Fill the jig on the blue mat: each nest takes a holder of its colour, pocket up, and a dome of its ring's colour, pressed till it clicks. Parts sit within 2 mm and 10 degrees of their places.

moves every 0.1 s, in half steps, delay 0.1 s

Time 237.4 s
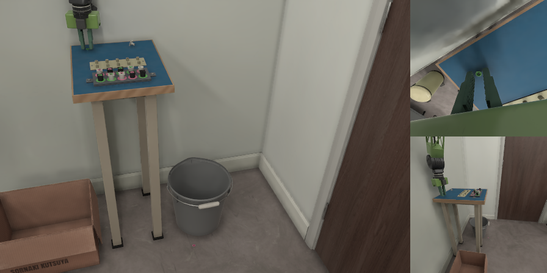C536 R394653594500600500600500504019e374496529

hold
R500500500500500500491
hold
hold
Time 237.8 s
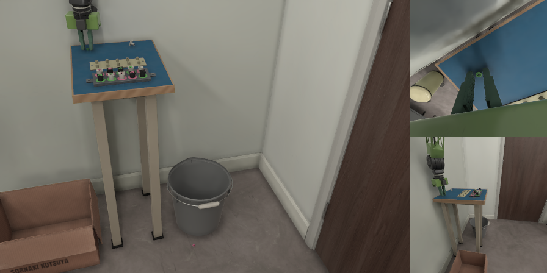C536 R394653594500600500600500504017e374497529

hold
hold
R501490498
R502480499500504500500
R509472492500512500500
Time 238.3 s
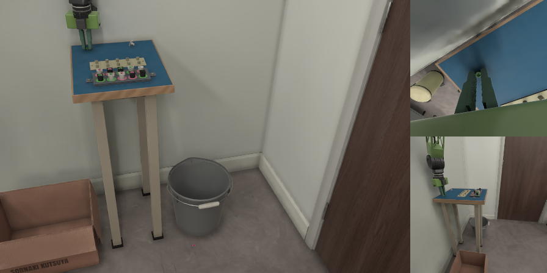C536 R394653594500600500600500504012e374496529

R518472482500520500500
R537468467500528500500
R552470453500534500500
R566476440500534500500
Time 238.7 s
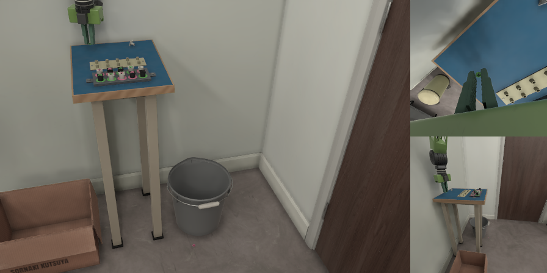C536 R400645589500600500599500486012e377490526

R571480436500532500500
R574484432500530500500
R574488432500528500500
R574492432500526500500
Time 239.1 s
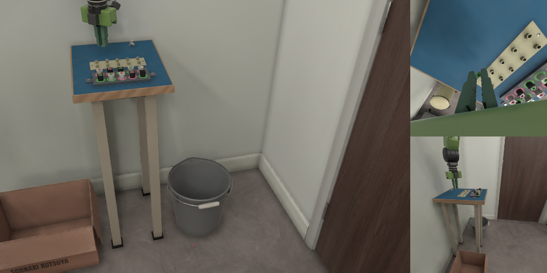C536 R415641575500600500593500463012e388482518

R577496431500526500500
R577496431500528500500
R574496432498528499500
R574500432498528499500
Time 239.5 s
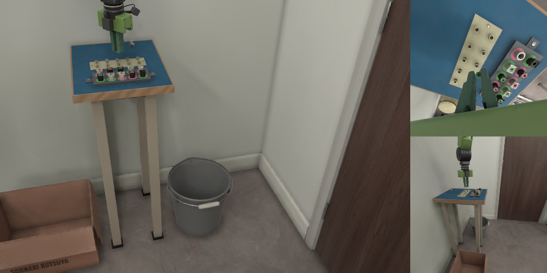C536 R432640559500600501583500444012e402478509

R574506434500530500500
R571508436500534500500
R563510444500534500500
R545510459500530500500
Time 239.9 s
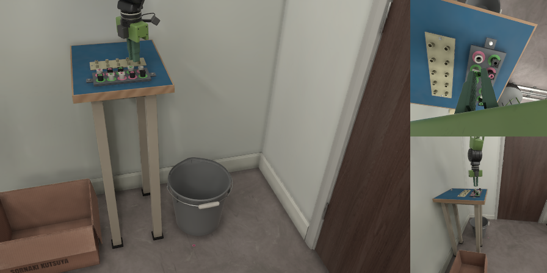C536 R448641545500600500567500426012e414476501

R526510474498526499500
R514508488498518499500
R506508495500510500500
R502506499
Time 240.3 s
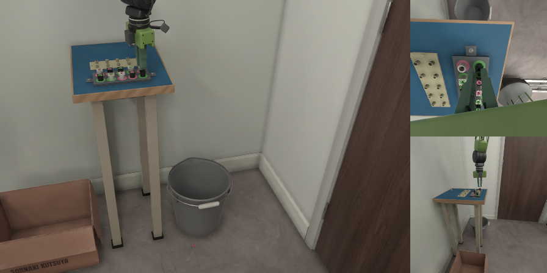C536 R453643540500600500554500416012e420478497

R500504500
hold
R500502500
hold
hold
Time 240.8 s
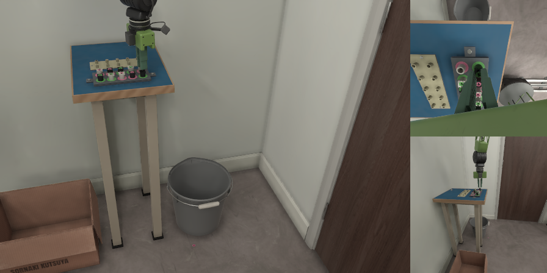C536 R453644540500600500553500415012e421479497

hold
R499506502
R499512502
R498512501
R498510499
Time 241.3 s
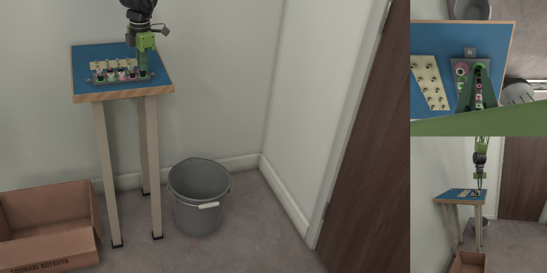C536 R453646540500600500553500415012e421480498

R500508500
hold
R500504500500500500497
hold
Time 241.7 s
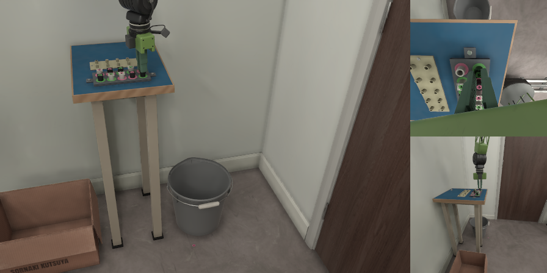C536 R453647540500600500553500415012e421481498

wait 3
R501504498
R501504496
hold
hold
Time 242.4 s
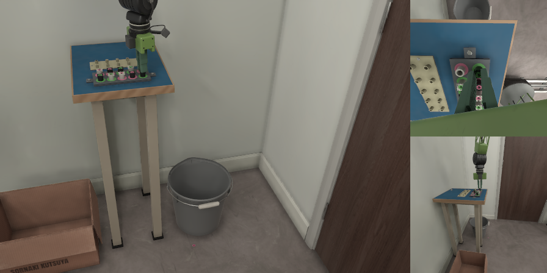C536 R453647540500600500553500415011e422481498

R500502500
hold
hold
hold
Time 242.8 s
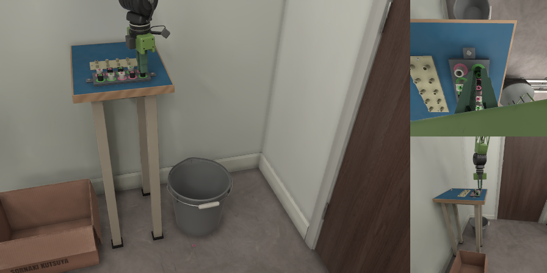C536 R454647540500600500553500415011e422481498

R500500500500500500506
hold
hold
hold
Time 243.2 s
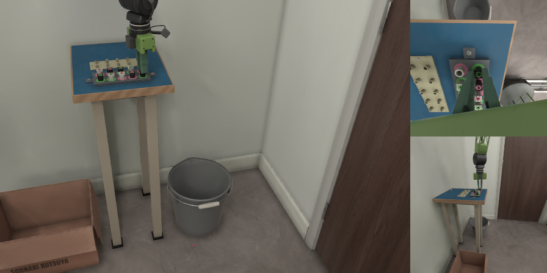C536 R453647540500600500553500415017e422481498

R500500500
R500494500
R500488500
R500486500
R500492500500500500482
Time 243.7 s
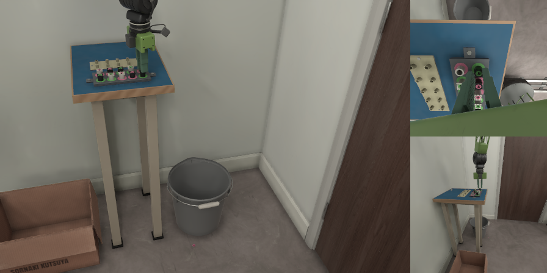C536 R454646540500600500553500415017e421480498

hold
R500502500
R500506500
R500508500
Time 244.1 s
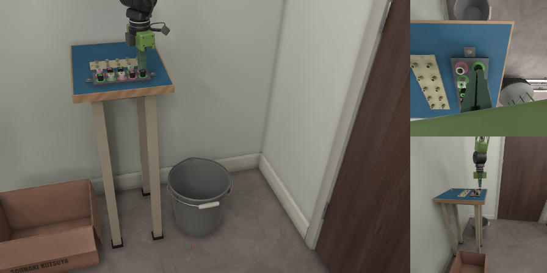C536 R453645540500600500553500415001e421479498

R500506500
R500506500
R500506500
R500506500
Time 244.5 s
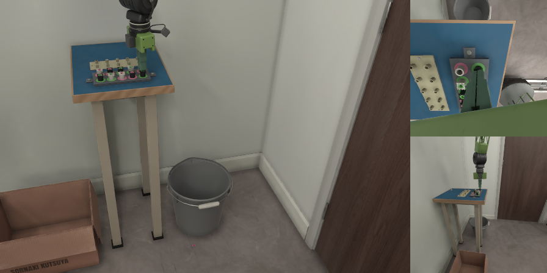C536 R453646540500600500553500415000e422480498

R500504500
R500504500
hold
hold
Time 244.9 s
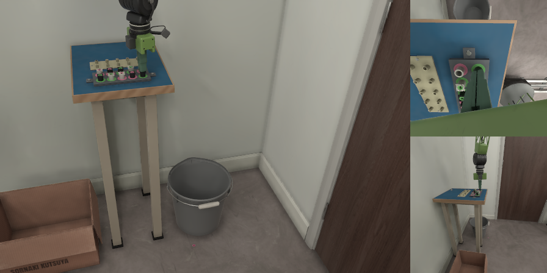C536 R454647540500600500553500415000e422481498

R500502500
R500504500
R500508500
R500514500
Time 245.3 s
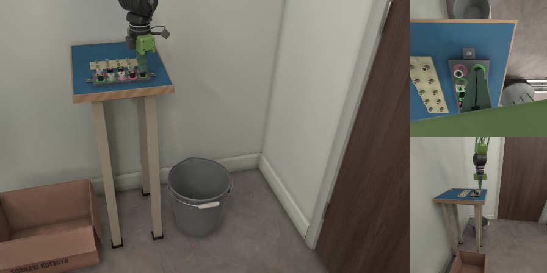C536 R454648540500600500553500415000e422481498

R500520500
R500526500
R500528500
hold
hold
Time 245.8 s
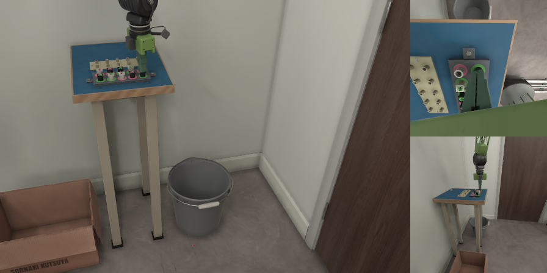C536 R454648540500600500553500415000e422482499

R500510500
R500492500
R499486504502490501500
R498484508504480499500
R496488513507472498500
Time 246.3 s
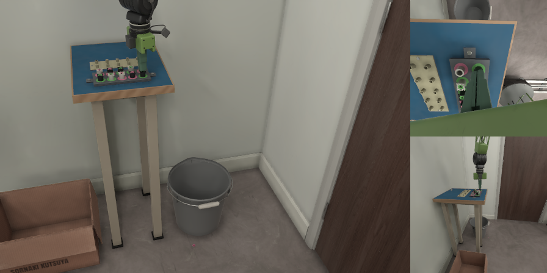C536 R453646540500600501556501417000e421480498

R494490519509468498528
R493492523509464498500
R491494529509464498500
R490494535509464498500
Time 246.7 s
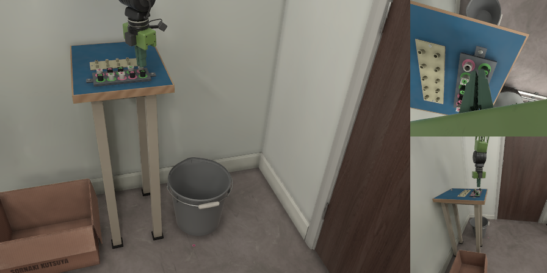C536 R452644544500600506574504433008e420478498

R489494536509466498500
R488494540509466498500
R485494544509464498500
R484496545508464500500
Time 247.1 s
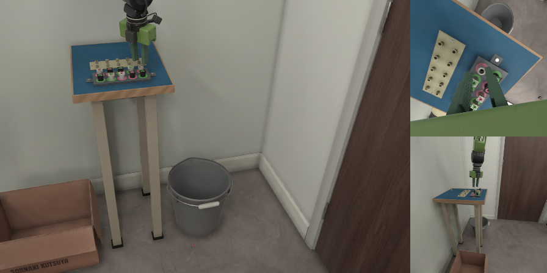C536 R450643552499599513589507455028e418478500

R484498547508466500500
R483498551509466498500
R480496553509464498500
R482498553511464499500
